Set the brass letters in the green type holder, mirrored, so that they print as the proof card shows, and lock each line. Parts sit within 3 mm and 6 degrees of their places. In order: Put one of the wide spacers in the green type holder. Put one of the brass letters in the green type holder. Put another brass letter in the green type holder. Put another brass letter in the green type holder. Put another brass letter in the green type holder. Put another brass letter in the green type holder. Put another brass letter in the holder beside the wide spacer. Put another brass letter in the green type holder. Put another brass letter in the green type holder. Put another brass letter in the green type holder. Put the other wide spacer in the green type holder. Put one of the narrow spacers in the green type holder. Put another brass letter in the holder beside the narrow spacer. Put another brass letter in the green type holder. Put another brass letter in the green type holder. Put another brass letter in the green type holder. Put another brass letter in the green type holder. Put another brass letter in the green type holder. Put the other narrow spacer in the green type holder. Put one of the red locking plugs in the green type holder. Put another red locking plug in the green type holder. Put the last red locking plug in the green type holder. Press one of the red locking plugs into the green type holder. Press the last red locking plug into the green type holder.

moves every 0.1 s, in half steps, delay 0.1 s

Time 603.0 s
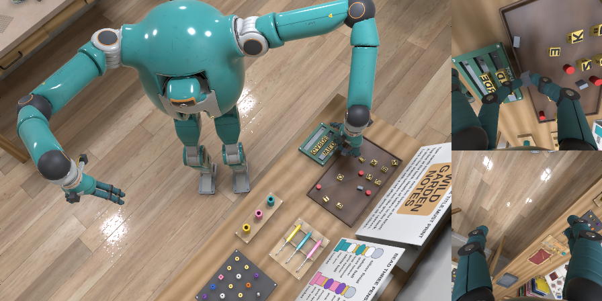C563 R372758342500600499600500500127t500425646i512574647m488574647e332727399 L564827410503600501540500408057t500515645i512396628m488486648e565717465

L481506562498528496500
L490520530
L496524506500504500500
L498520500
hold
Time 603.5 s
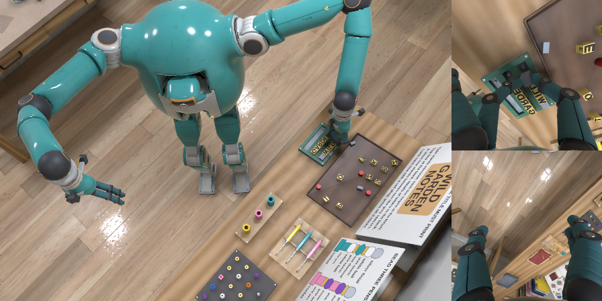C563 R372758342500600499600500500127t500425646i512574647m488574647e332727399 L561831419505600499528498404057t500515645i512396628m488486648e564714466

L500502498
hold
hold
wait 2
L500502502500498500500
L500504502500496500500
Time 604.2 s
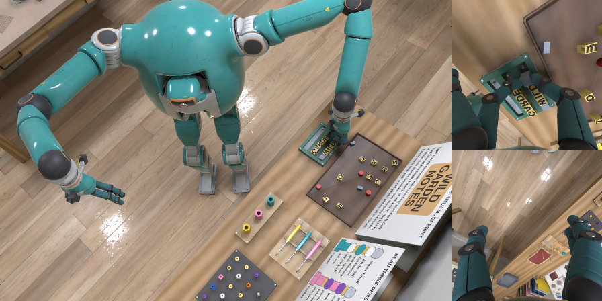C563 R372758342500600499600500500127t500425646i512574647m488574647e332726399 L561831418505600499528498404057t500515645i512396628m488486648e564715466

L500506500500496502500
L500508500
L500506500
L498504500
L496502500
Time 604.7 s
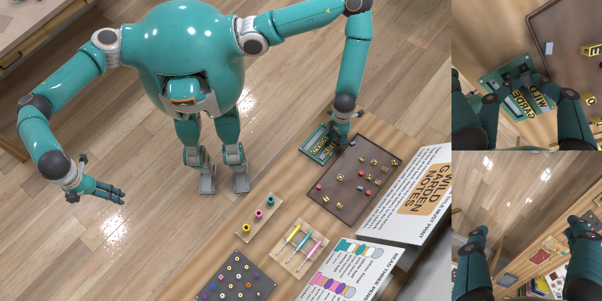C563 R372758342500600499600500500127t500425646i512574647m488574647e332726399 L561833419504600499530498405057t500515645i512396628m488486648e565716466

L496502500
L500504496
L500506496504500504500
L500504496506500506500
hold
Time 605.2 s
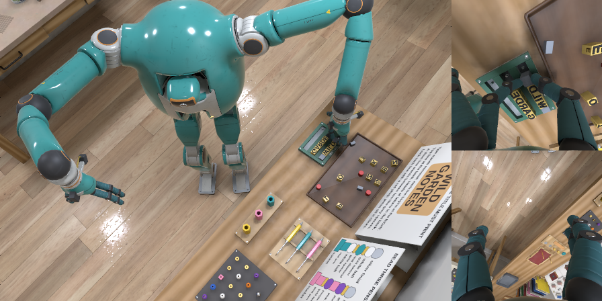C563 R372758342500600499600500500127t500425646i512574647m488574647e332726399 L561834418502600501530500405057t500515645i512396628m488486648e566718465

hold
Lt500504500m500496500
Lt500506500
hold
Lm500496500
